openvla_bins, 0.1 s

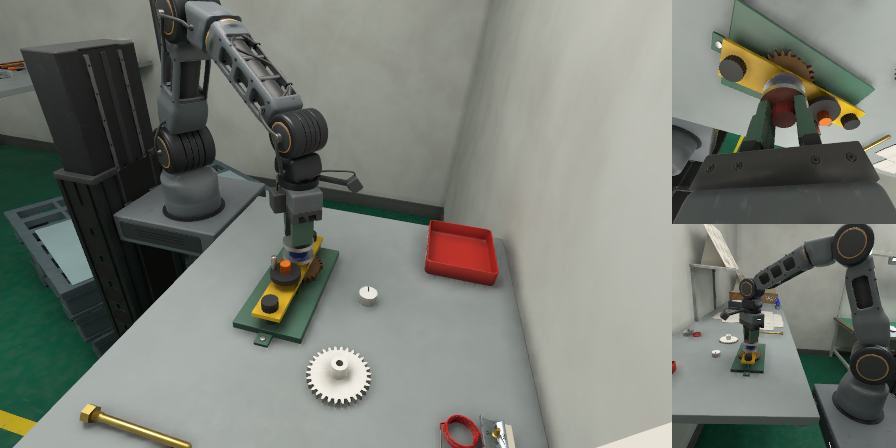R -69 17 681, -6 85 53, 40 50 -76, 27. Base. Camera 482, 5 -85 -53

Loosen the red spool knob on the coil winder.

128 128 128 130 91 104 1 128 128 128
